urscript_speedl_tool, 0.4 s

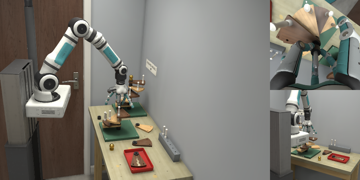R -51 808 1699, 1 100 0, 17 -1 98, 21, tips 0 -15 146, 89 -29 145, 12 17 146, -12 16 146, -98 -32 141. Base. Camera 1017, 3 38 92, 100 -7 0

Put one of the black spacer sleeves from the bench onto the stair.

speedl(in_tool([0.001, -0.001, 0.041, 0.00, 0.00, 0.00]), a=5)
rq_move(245)
set_thumb([0.000, 0.000, 0.000])
set_index([0.000, 0.000, 0.000])
set_middle([0.000, 0.000, 0.000])
set_ring([0.000, 0.000, 0.000])
set_little([0.000, 0.000, 0.000])
set_base([0.000, 0.000, 0.000])
